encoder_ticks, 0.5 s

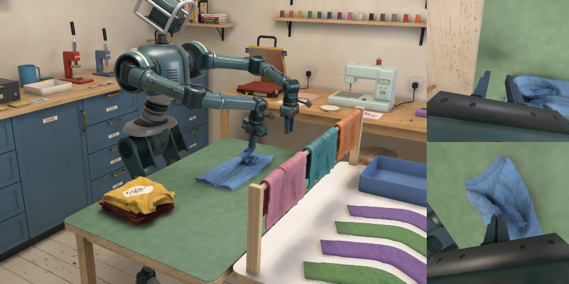R joints 78 -1 -95 60 -83 78 -20, 463 78 869, -21 14 -97, 96 -17 -23, 2. L joints 83 40 -94 74 87 -80 -145, 556 267 906, 1 0 -100, 2 -100 0, 33. Torso joints 422. Base. Camera 1338 -1562 1534, -52 79 -33, 83 55 0
2931,2036,962,2728,1101,2936,1819,2,2994,2506,976,2885,3040,1140,397,33,422,0,0,2048

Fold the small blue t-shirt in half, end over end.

2874,1896,994,2376,1158,2982,1634,0,2995,2517,981,2871,3042,1136,371,33,422,0,0,2048
